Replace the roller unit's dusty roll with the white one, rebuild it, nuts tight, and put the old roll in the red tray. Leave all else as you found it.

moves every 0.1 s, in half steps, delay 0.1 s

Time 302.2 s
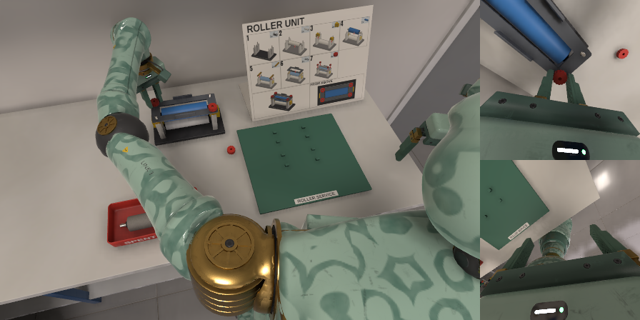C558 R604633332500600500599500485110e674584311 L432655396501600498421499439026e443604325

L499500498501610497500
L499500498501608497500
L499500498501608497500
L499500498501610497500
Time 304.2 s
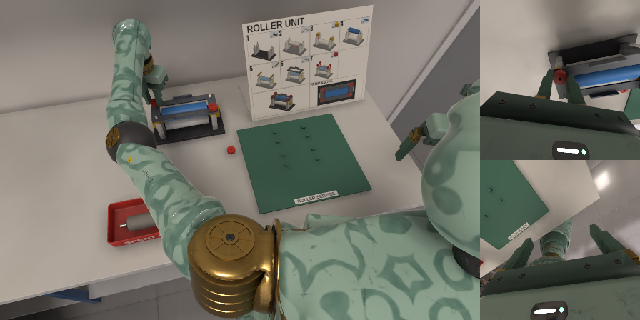C558 R604633332500600500599500485110e674584311 L432655396500600499595499470026e445611326

L501500497499522498500
hold
hold
L499500498499450498510
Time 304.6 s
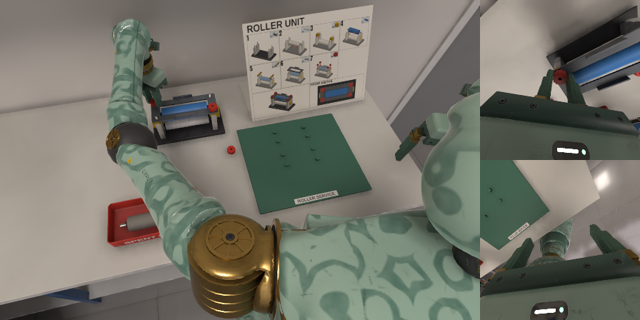C558 R604633332500600500599500485110e674584311 L432655396501600500588499452026e445611326

L499500498498402501509
L502498499498384501500
L503498501500382500500
L500498500501382502500e493490498
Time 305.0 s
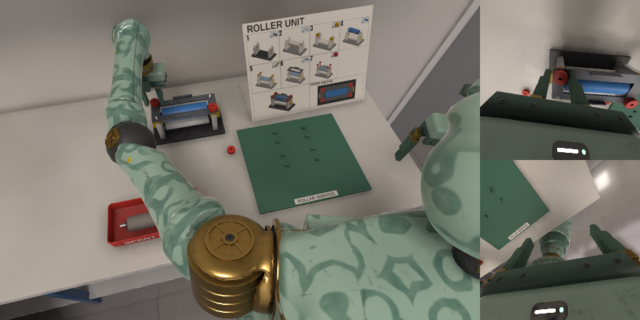C558 R604633332500600500599500485110e674584311 L432655396501600500598499520035e445611326

L499498498499384503500
L499498498498382501500
L500498500500384500500
L500498500499382503500
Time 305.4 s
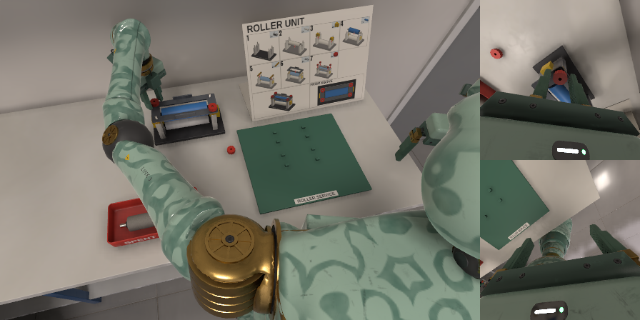C558 R604633332500600500599500485110e674584311 L432655396501600499547500588035e444609326

L499500498499382503500
L501500497499384503500
L501498497499382503500
L500498500501382502500
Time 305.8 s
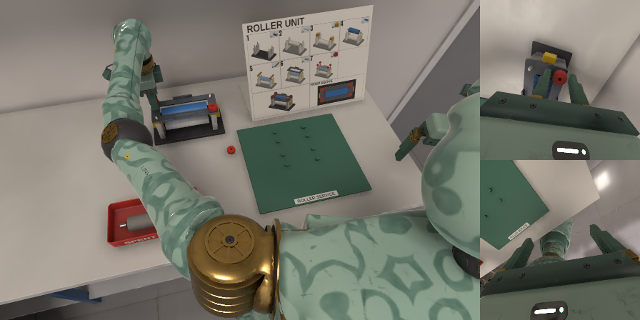C558 R604633332500600500599500485110e674584311 L432655396500600499461501592035e444608325

L499498498501384502500
L499498498500384500500e496488500
L499500498500382500500
L499498498498384501500
